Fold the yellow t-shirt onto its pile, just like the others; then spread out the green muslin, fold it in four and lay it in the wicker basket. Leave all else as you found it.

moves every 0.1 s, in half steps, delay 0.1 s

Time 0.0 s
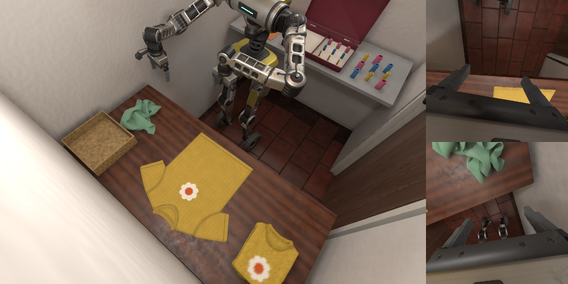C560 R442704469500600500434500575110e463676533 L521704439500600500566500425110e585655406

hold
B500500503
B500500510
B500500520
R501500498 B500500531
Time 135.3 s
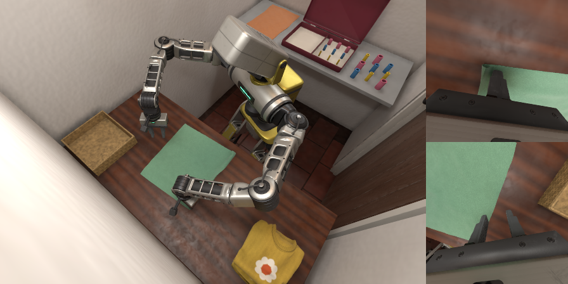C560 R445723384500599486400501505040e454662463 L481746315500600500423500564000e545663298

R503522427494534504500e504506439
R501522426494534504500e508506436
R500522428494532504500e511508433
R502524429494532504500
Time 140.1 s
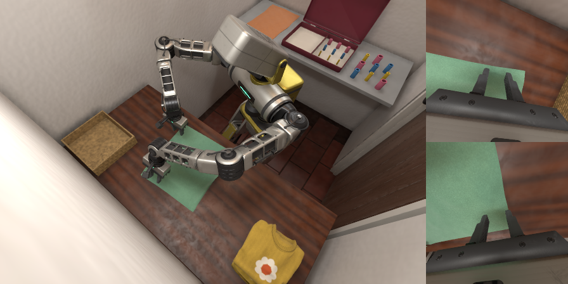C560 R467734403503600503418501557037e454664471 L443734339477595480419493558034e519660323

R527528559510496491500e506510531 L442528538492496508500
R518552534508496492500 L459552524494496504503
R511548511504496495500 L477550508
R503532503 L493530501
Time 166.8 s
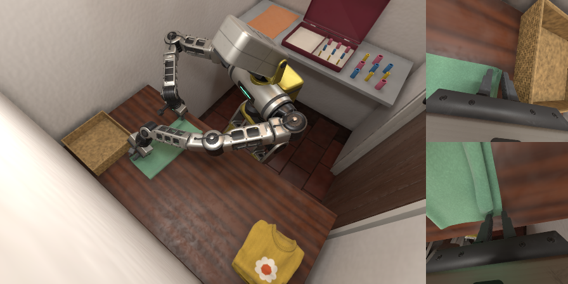C560 R467743430513598512423503564020e461674494 L413742368448584483431471567020e509683355

R474498519509498510508 L483496519507502514505
R480476516501500503500 L496478516502502505500
R486452512494500493506 L511460509500500496506
R489440506491500490500 L519450506499498491500
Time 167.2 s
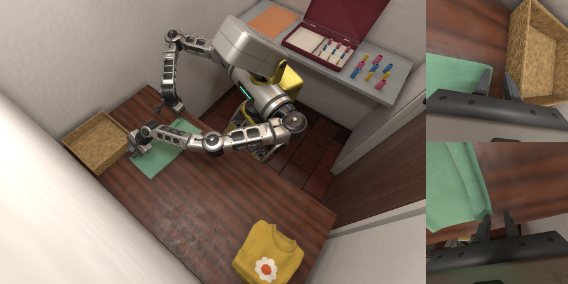C560 R462740434508598516423496564034e462673495 L410738372442580488435463567034e509684354

R489442506491500490500 L524452504498500488500
R492456508492490494500 L546464498497512488500
R495472513491478496500 L572474489496522485500
R495478511490472498500 L586478482496528485500
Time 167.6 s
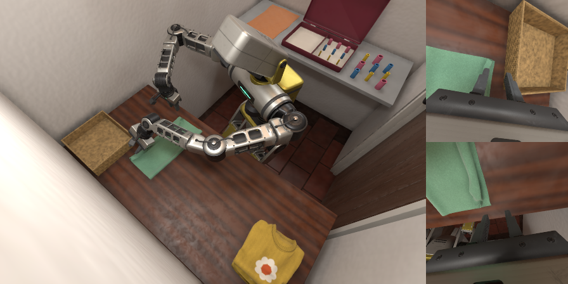C560 R460729436513599510420505559034e465669500 L419729373448585489436470571034e509678346

R495478511492470499500 L586480487496530485500
R495480513492470499500 L586480487494530484500
R495480513490470498500 L586480487494528482500
R496480514490472498500 L589480486494528482500
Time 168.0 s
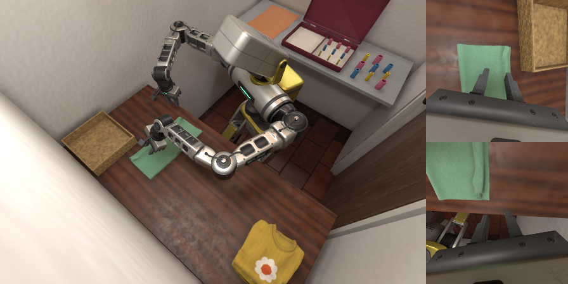C560 R459725438513599506409510540034e468668505 L437724369456589496450479584034e516675327

R497480512492472499500 L589480486494530482500
R495478511492472499500 L587480485494530482500
R495478513490470498500 L587480485496528483500e537476455
R496480514490470498500e514490517 L587480485496528485500e522482474
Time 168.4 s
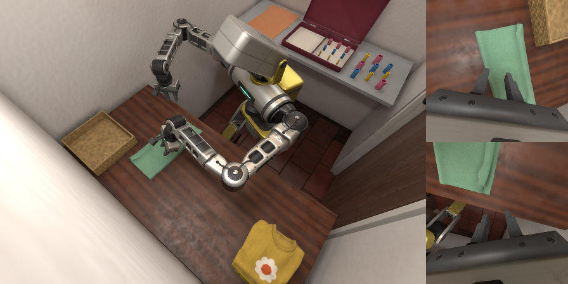C560 R458720441513599501403513518034e471667509 L456720366466594500467488594034e524672316

R496478514490472498500 L589480486494530484500e538482462
R495478511490472498500 L589480486496530483500
R495482511492474499500 L581482484496526485500
R499490508496484500500 L550490491498516490500
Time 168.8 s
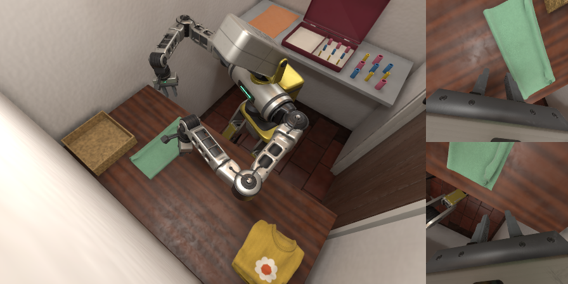C560 R457716443515599497401515498034e474665513 L473716363475597503484493599034e533667307

L519496497
L502500501499502497500
hold
hold
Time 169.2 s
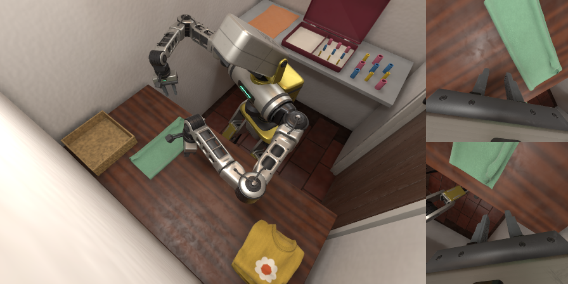C560 R457715444515599496401514491034e475665514 L479714362480598503492496600034e536666305

R494508473499488502511 L511500489501510498500
R489518445500476504520 L524498480501518498500
R487524434500472504500 L528498475500522500500
R488524436499472506509 L527496477498524499500
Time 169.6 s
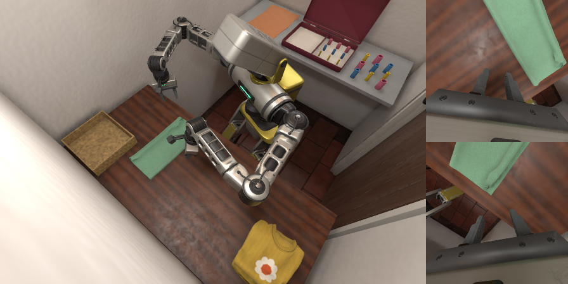C560 R455717437513599498403512480054e470665509 L482714359481598505500495600034e538666303

R487524438498470506500 L526496479498524499500
R488524436498470506510 L527496477500522500500
R486522435499472508500 L528498475501522498500
R488522436499472508509 L527498477499524497500
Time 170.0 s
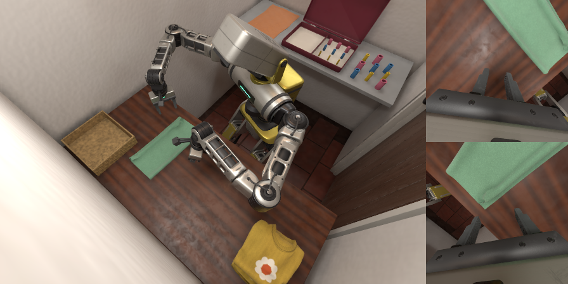C560 R452722423509600500409508459073e462667496 L488713354482598507518496598034e546667298

R488522436499472506500 L529498478498524499500
R486522435498472506509 L529496478498522499500
R486522435498472506500 L527496477499522497500
R488524436499472506509e485506437 L527496477499524497500
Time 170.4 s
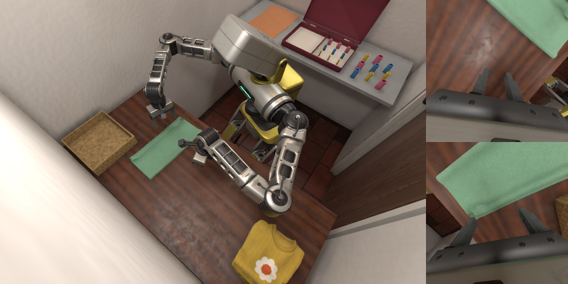C560 R450726411505600500418505443091e457669482 L494713350484598509533497594034e553667294

R488524436499472508500e488500436 L527498477500524500500
R487526438497474507500e492508438 L526496479500520500500
R495548450498480504500 L516498487498512499500e520494493
R503570467499488502500
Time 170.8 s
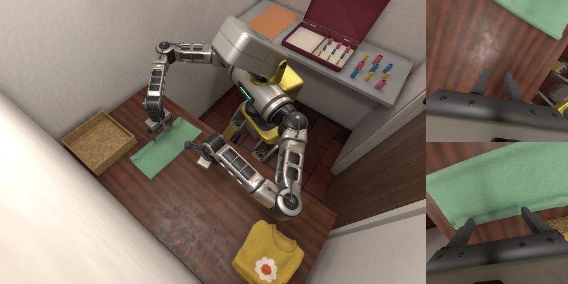C560 R447733396500600500433500426100e454670468 L500712345486598511549497587034e561668292

R503558484
R499532497
R497520503
R496518505500500500500
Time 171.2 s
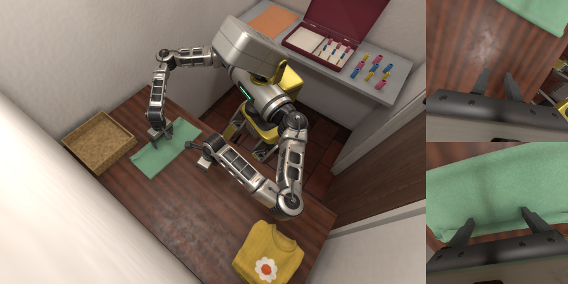C560 R447743392500600500436500423100e454676463 L500712345487599511550497587034e562667292

R487512510
R480504516
R479500519
R480498517
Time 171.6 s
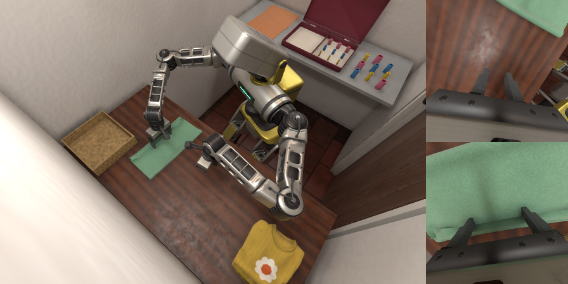C560 R444746395500600500436500423100e454677465 L500712345487599511550498587034e562667292

R479500519
R477500518
R477500518
R479500519
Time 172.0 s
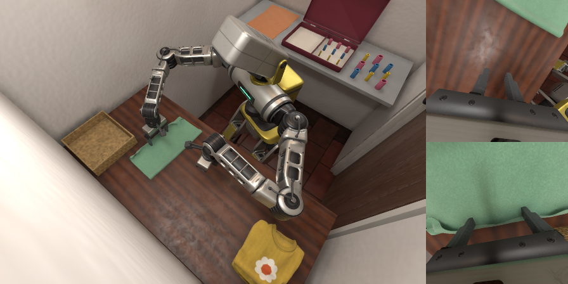C560 R440746399500600500436500423100e455677468 L500712345487599511550497587034e562667292

R479500519
R478500517
R478500517
R479500519
